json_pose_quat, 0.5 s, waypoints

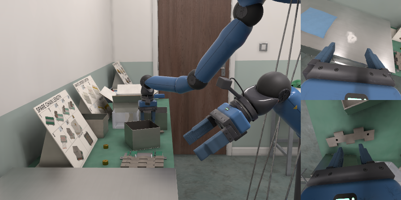R 392 -667 60, 0 -1 -100, 100 -2 0, 48. L 485 287 266, 81 -9 -57, -11 -99 0, 94. Base. Camera 739 944 512, -22 -96 -19, -97 22 -1
{"right": {"position": [0.392, -0.667, 0.060], "rotation": [0.002, 0.712, 0.702, -0.002], "gripper": 0.048}, "left": {"position": [0.485, 0.287, 0.266], "rotation": [0.026, 0.886, -0.047, 0.460], "gripper": 0.094}, "base": [0.000, 0.000, 0.000]}

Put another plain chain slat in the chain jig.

{"right": {"position": [0.392, -0.669, 0.015], "rotation": [0.001, 0.712, 0.702, -0.002]}}
